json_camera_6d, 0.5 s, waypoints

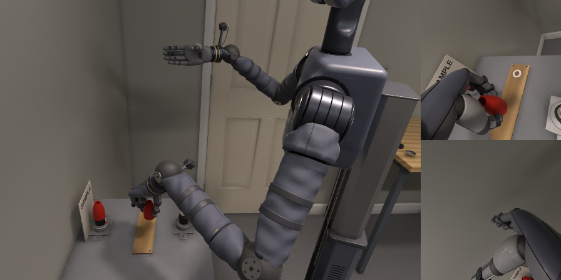R -110 -320 1053, -51 22 -83, -86 -11 50, 96, tips 15 -12 123, 21 106 124, 4 106 125, -13 107 122, -28 104 102. L -191 216 924, -6 88 47, 77 34 -54, 29, tips 15 -22 124, 24 -67 125, 6 -67 125, -10 -40 59, -21 -40 53. Base. Camera 741, 6 -88 -47
{"right": {"position": [-0.110, -0.320, 1.053], "rotation": [-0.019, -0.970, -0.243, -0.859, -0.109, 0.500], "gripper": 0.096, "thumb": [0.015, -0.012, 0.123], "index": [0.021, 0.106, 0.124], "middle": [0.004, 0.106, 0.125], "ring": [-0.013, 0.107, 0.122], "little": [-0.028, 0.104, 0.102]}, "left": {"position": [-0.191, 0.216, 0.924], "rotation": [0.632, -0.331, 0.701, 0.772, 0.342, -0.535], "gripper": 0.029, "thumb": [0.015, -0.022, 0.124], "index": [0.024, -0.067, 0.125], "middle": [0.006, -0.067, 0.125], "ring": [-0.010, -0.040, 0.059], "little": [-0.021, -0.040, 0.053]}, "base": [0.000, 0.000, 0.000]}

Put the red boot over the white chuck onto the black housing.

{"right": {"position": [-0.110, -0.321, 1.054], "rotation": [-0.019, -0.970, -0.243, -0.859, -0.109, 0.500], "gripper": 0.096, "thumb": [0.015, -0.012, 0.123], "index": [0.021, 0.106, 0.124], "middle": [0.004, 0.106, 0.125], "ring": [-0.013, 0.107, 0.122], "little": [-0.028, 0.104, 0.102]}, "left": {"position": [-0.114, 0.186, 0.937], "rotation": [-0.358, -0.461, 0.812, 0.932, -0.118, 0.344], "gripper": 0.015, "thumb": [0.017, -0.039, 0.121], "index": [0.023, -0.058, 0.123], "middle": [0.006, -0.058, 0.123], "ring": [-0.010, -0.041, 0.056], "little": [-0.022, -0.042, 0.051]}, "base": [0.000, 0.000, 0.000]}
